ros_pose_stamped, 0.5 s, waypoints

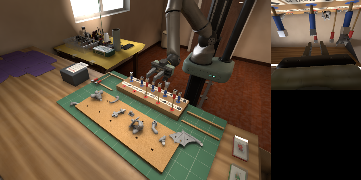R 620 -107 142, 100 -7 1, 7 100 -4, 29. Base. Camera 1122 138 491, -66 -44 -61, -56 83 0
pose: {position: {x: 0.6205, y: -0.1070, z: 0.1423}, orientation: {x: 0.011, y: 0.703, z: -0.038, w: 0.710}}
gripper: {position: 0.0288}
base: {forward: 0.0000, left: 0.0000, turn_left: 0.000}

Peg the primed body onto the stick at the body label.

pose: {position: {x: 0.6539, y: -0.1530, z: 0.1892}, orientation: {x: -0.084, y: 0.773, z: -0.029, w: 0.628}}
gripper: {position: 0.0295}
base: {forward: -0.0002, left: 0.0000, turn_left: 0.000}
